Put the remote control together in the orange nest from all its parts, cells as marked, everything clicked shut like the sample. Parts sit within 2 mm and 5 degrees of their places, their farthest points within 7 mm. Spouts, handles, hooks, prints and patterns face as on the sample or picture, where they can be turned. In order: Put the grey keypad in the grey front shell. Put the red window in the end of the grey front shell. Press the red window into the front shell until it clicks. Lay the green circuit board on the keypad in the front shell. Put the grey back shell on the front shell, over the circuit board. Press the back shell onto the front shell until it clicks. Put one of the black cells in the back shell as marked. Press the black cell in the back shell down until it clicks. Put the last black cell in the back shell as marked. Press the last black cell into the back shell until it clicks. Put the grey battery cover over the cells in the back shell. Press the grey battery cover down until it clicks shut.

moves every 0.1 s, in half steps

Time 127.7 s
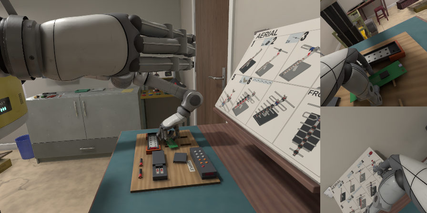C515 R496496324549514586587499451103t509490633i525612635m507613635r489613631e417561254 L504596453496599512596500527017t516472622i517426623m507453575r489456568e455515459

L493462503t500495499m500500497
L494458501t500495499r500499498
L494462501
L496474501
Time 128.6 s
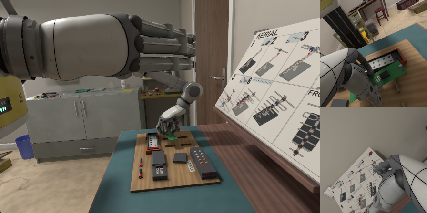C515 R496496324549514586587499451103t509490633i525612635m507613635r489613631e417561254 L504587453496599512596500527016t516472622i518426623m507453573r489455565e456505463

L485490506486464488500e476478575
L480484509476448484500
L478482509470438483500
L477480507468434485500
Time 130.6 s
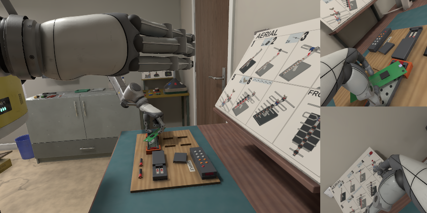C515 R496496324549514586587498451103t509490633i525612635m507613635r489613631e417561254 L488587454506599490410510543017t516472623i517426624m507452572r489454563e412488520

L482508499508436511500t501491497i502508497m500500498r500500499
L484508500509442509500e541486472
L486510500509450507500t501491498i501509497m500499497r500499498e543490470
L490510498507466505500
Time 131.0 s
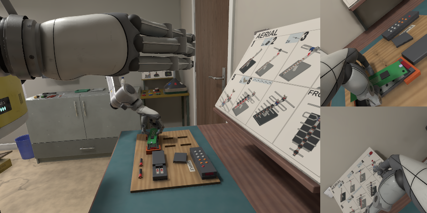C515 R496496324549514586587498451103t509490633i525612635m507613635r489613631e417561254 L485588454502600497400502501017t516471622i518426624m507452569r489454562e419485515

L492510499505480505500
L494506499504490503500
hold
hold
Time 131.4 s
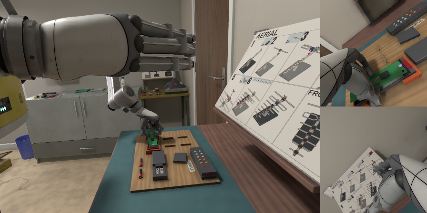C515 R496496324549514586587498451103t509490633i525612635m507613635r489613631e416561255 L484590454500600499400500491017t516471623i517426624m507451568r489453561e422486513

hold
hold
L500498500
L502498498
hold
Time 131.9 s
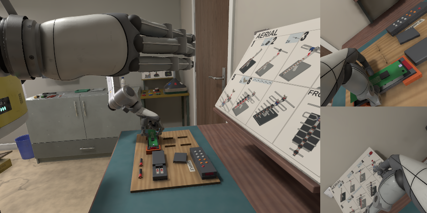C515 R496496324549514586587498451103t509490633i525612635m507613635r489613631e416561254 L485590454500600500400500491017t516471623i517426624m507451568r489453561e422486513

hold
hold
L498504502498502500500
L497510504
L497512504
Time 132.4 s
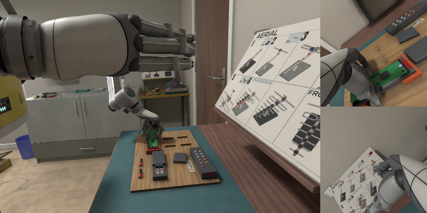C515 R496496324549514586587498451103t509490633i525612635m507613635r489613631e416561254 L485592454500600499400499492017t516471623i517426624m507451568r489453561e422487513

L498510502
L498506500
L498504500t501491497r500500499
Lt500494498i501506498m500501502r500501501
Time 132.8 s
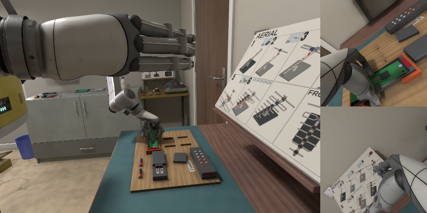C515 R496496324549514586587498451103t509490633i525612635m507613635r489613631e416561254 L485593454500600499400500492017t516472623i517426624m507451568r489453561e422489513

Lt500501499i500500499m500501506r500502506
Lt499505500i499496500m500501511r500502507
Lt499506500i499495500r500501506
Lt499506500m499500506r500501506
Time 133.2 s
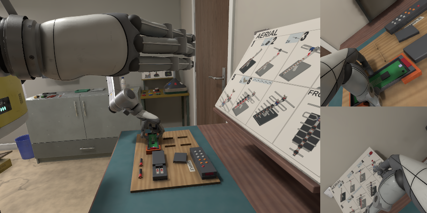C515 R496496324549514586587498451103t509490633i525612635m507613635r489613631e416561254 L485593454500600499400500492022t515476622i517424623m507453579r489456568e422489513

Lt499503500i499496501r500501504
Lt500501500i500497501m500500501
L498498502t500499500
L498492502i499497500
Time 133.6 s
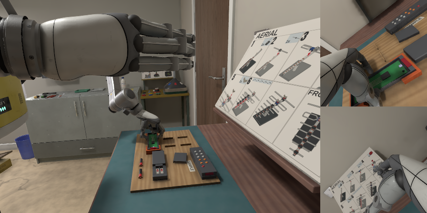C515 R496496324549514586587498451103t509490633i525612635m507613635r489613631e416561254 L485593454500600499400500492025t515478622i517420624m507453580r489457571e422489513

L498484502i500499500
L497474504i500501500
L497470508
L497478508
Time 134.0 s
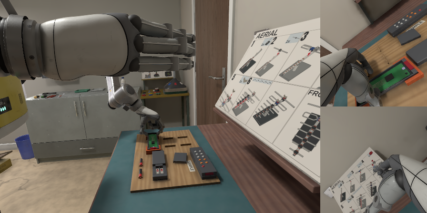C515 R496496324549514586587498451103t509490633i525612635m507613635r489613631e416561254 L485588455500600499400500492025t515477622i517421624m507453580r489457571e421485514

L497490506
L499496504
hold
hold
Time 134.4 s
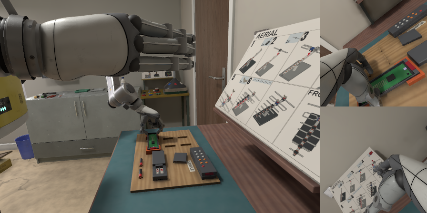C515 R496496324549514586587498451103t509490633i525612635m507613635r489613631e416561254 L485587455500600499400499492025t515477622i517421624m507453580r489457571e420484515

hold
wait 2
L500490476t499503500i499497500e519494485
L504484450t498507503i499493503e535494471
L510486425500502500500e551496457
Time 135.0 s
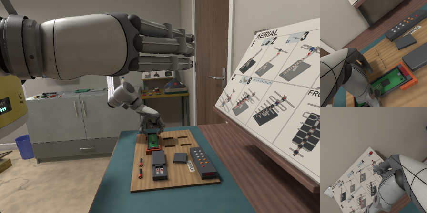C515 R496496325549514586587498451103t509490633i525612635m507613635r489613631e417561254 L486586449500600499400500492031t514482624i516416626m507453580r489457571e423483512

L512488407e564502441
L512492399500502498500e567504435
L512496399e566510427
L511500401500502500500e563512423
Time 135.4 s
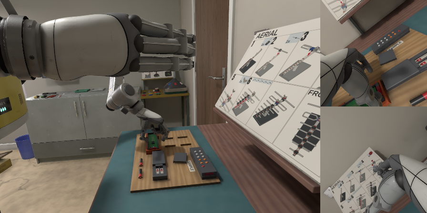C515 R496496324549514586587499451103t509490633i525612635m507613635r489613631e417561254 L489584426500600499400500494035t514484625i516414627m507453580r489457571e438484498

L511502405500502500500e557512422
L509504414e548514428
L507506428e535520443
L503508452500502498500e522520461
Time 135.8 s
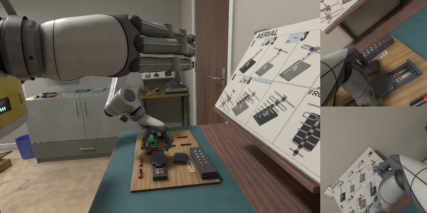C515 R496496324549514586587499451103t509490633i525612635m507613635r489613631e417561254 L492586408500600499400500495035t514484625i516414627m507453580r489457571e448487483

L500508474e514510476
L500504490
L498500500498500500500
hold
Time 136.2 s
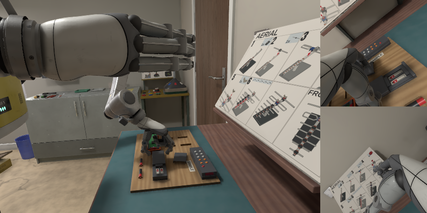C515 R496496324549514586587499451103t509490633i525612635m507613635r489613631e417561255 L492587406500600499400500495035t514484625i516414627m507453580r489457571e450489479

L498498502
hold
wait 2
L497498504
hold
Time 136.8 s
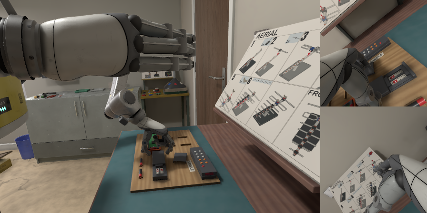C515 R496496324549514586587499451103t509490633i525612635m507613635r489613631e416561254 L492587406500600498400500495035t514484625i516414627m507453580r489457571e450489480

hold
hold
L496514501
L496530501
L498538502
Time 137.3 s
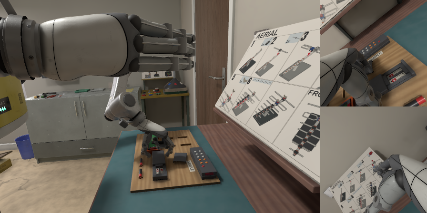C515 R496496324549514586587499451103t509490633i525612635m507613635r489613631e417561254 L492591406500600499400500495035t514484625i516414627m507453580r489457571e450492480

L498536502
L496530501e503522492
L498520502e503514492
L498512502
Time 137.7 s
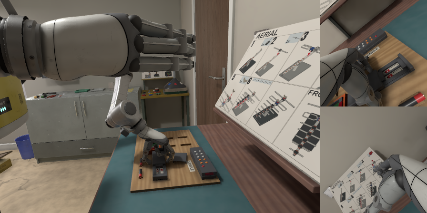C515 R496496324549514586587499451103t509490633i525612635m507613635r489613631e417561254 L492597406500600499400500495035t514484625i516414627m507453580r489457571e450497478

hold
L498502502
L498500502t500498498i500502498
Lt501495497i501505497
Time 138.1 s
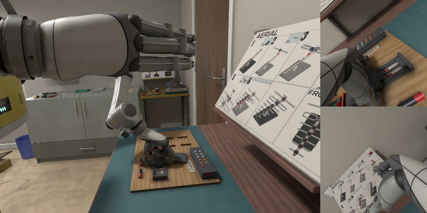C515 R496496324549514586587498451103t509490633i525612635m507613635r489613631e417561254 L492598406500600498400500495034t514484625i516415626m507453580r489457571e450498479

Lt502492497i501508497
Lt502492498i501504498
Lt499500502i500501500
Lt499498502i500505500m500500497r500500497
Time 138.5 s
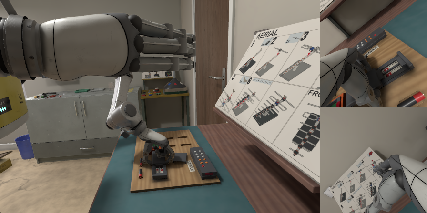C515 R496496324549514586587499451103t509490633i525612635m507613635r489613631e417561254 L492598406500600498400500495029t515480623i516417624m507453580r489457571e450498479

Lt500495501i501508499
L498494502t500493500m500500496r500500497
L498488502t500493499m500500497r500500497
L498474502t500493498i501506498m500500497r500500497
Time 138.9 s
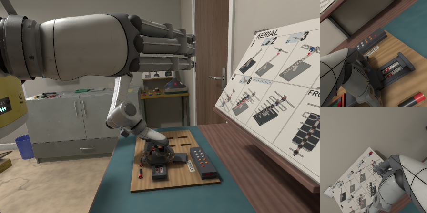C515 R496496324549514586587499451103t509490633i525612635m507613635r489613631e417561254 L492597406500600498400500495029t514481625i517419624m507453576r489457568e450497479

L496460501t500493498m500500497r500500497
L498456502t500493498m500500497r500499497
L498458502e500460500
L498472502t500493499m500500497r500499497e501472496
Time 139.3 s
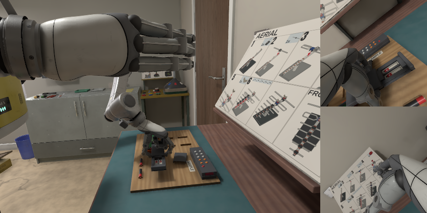C515 R496496324549514586587499451103t509490633i525612635m507613635r489613631e416561255 L492589406500600498400500495029t514480624i517419624m507453572r489456564e450490480

L498486502
Lt500494500m500500497r500499498
hold
L498498502t501492498i501508498m500499498r500499499
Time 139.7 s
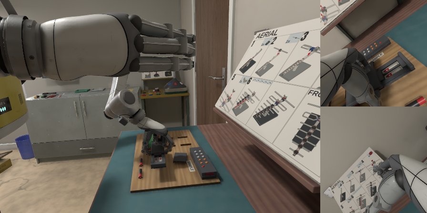C515 R496496324549514586587499451103t509490633i525612635m507613635r489613631e417561254 L492587406500600498400500495029t514481624i517419624m507453569r489455561e450489480

Lt501491497r500499499
L498496502500504500500
L496494510500516498500
L495492519499532496500
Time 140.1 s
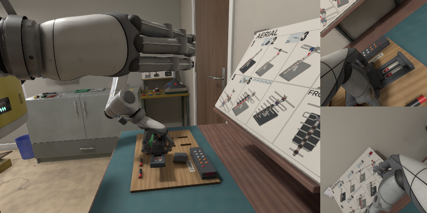C515 R496496324549514586587499451103t509490633i525612635m507613635r489613631e417561254 L492587407501600499400501501029t515480623i517419624m507452568r489454560e449488481

L492492527499548494500
L491494535499560492500e459492567
L490496537497564491500e456498564
L491498535500566490500e456502560
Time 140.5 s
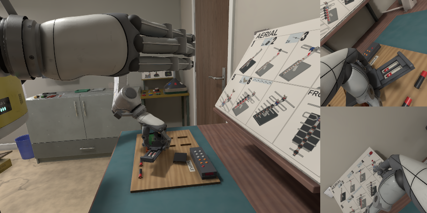C515 R496496324549514586587498451103t509490633i525612635m507613635r489613631e417561254 L491586413506600497409506541029t515480623i517419624m507452568r489454560e441487494

L492498535500566488500e460504550
L492498535502566490500e460510548
L490498537504566490500e466514539
L491492535504564488500
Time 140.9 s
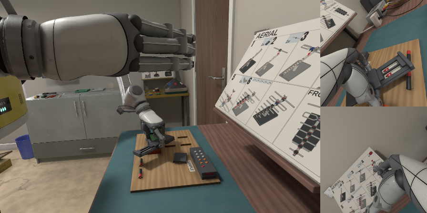C515 R496496324549514586587499451103t509490633i525612635m507613635r489613631e417561254 L490585420513599495441511580029t515480623i517419624m507452568r489454560e432488504

L490492537506564489500
L492490535507564491500
L493490533509564491500
L493492533511564494500
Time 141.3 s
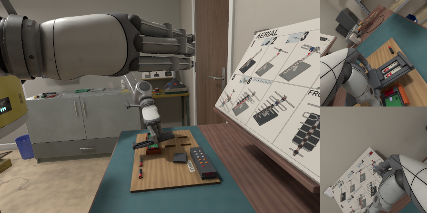C515 R496496324549514586587498451103t509490633i525612635m507613635r489613631e417561254 L488583428518598494485509599029t515480623i517419624m507452568r489454560e429487507

L492494535511564496500
L493496533513564496500
L493500533514564498500
L493502533514564500500
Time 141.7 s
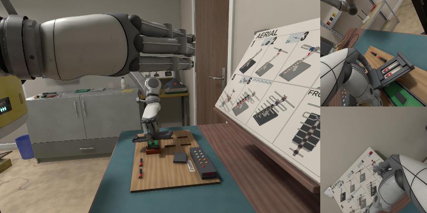C515 R496496324549514586587498451103t509490633i525612635m507613635r489613631e417561254 L487583435519598494533500594029t515480623i517419624m507452568r489454560e433485503

L495504532514566502500
L495506532516566504500
L495508532515564506500
L495510532515564508500
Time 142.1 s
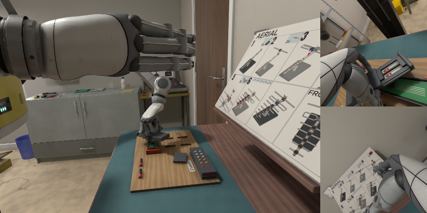C515 R496496324549514586587499451103t509490633i525612635m507613635r489613631e417561254 L486585442514599495574493567029t515480623i517419624m507452568r489454560e440485495

L495512532515564510500
L495514532513564510500
L496516528511558510500
L496516524509548509500
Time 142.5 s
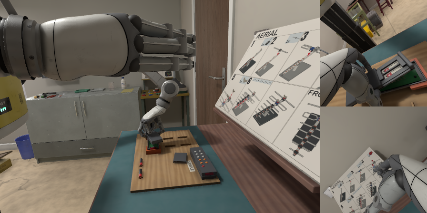C515 R496496324549514586587499451103t509490633i525612635m507613635r489613631e417561254 L485588449505600499596495526029t515480623i517419624m507452568r489454560e447487484

L495512517505534507500
L496510512504520503500
L497506506502510500500
hold
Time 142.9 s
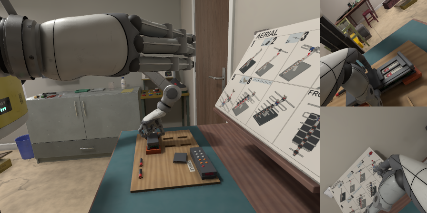C515 R496496324549514586587499451103t509490633i525612635m507613635r489613631e417561254 L485591452502600500600498508029t515480623i517419624m507452568r489454560e449489480

hold
L498504500500500502500
L498510500499502504500
L498510502
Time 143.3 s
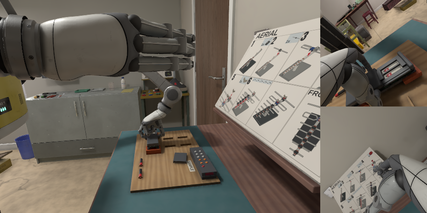C515 R496496324549514586587498451103t509490633i525612635m507613635r489613631e417561254 L485592451501600500600499508029t515480623i517419624m507452568r489454560e450491479

L498506502
L496504501
L496504501t501494499i501506499
Lt500498500i500502500
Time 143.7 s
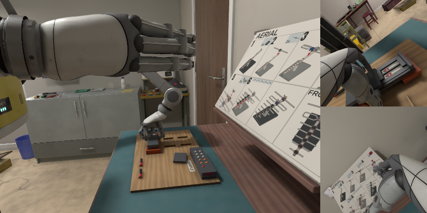C515 R496496324549514586587498451103t509490633i525612635m507613635r489613631e417561254 L485593451500600500600500507029t515480623i517419624m507452568r489454560e450492479

Lt500500501i500499500
Lt500501501
Li500499500
Lt500501501i500499500
Lt499504504i500497502
Li500496503
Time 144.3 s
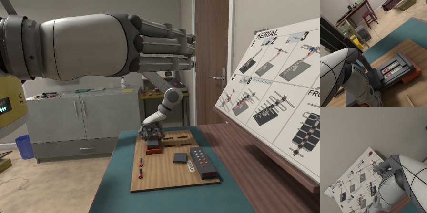C515 R496496324549514586587499451103t509490633i525612635m507613635r489613631e417561254 L485593451500600500600500507035t514484626i517415625m507452568r489454560e450492479

Lt500502502i500497504m500501502r500501502
Li500499502m500501506r500501505
L498496502m500502508r500503507
L498486502m500501508r500502507
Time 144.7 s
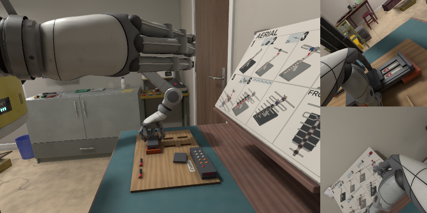C515 R496496324549514586587499451103t509490633i525612635m507613635r489613631e417561254 L485593451500600500600500507036t513484627i517413628m507453575r489456566e450492479

L498476502m500500506r500501506
L496470501
L496468501502500500500m500499502
L498476498512500502500
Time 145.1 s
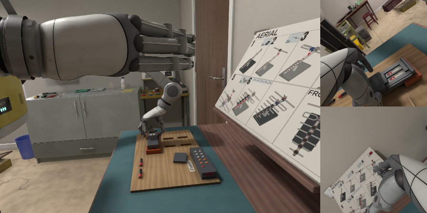C515 R496496324549514586587498451103t509490633i525612635m507613635r489613631e417561254 L485587452500600502600499507036t513485627i517413628m507453579r489456571e450488480

L497486495520502501500t500499498i499502498e514502472
L497492495516502500500t501496495i500505495e509506481
L496496499506500501500t502493496i501508496
L498498502t502490497i501510498
